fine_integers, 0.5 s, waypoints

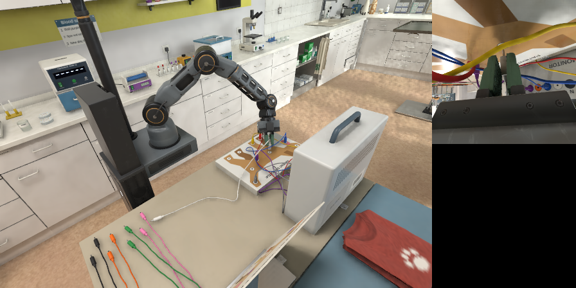R 403 -377 78, -34 -41 -85, 76 -64 0, 11. Base. Camera -299 -886 699, 49 65 -58, 75 -65 -8
40285,-37688,7800,25500,11844,-7297,1146,0,0,0

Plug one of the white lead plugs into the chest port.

40289,-37793,6816,25490,11839,-7306,33,-1,-1,3
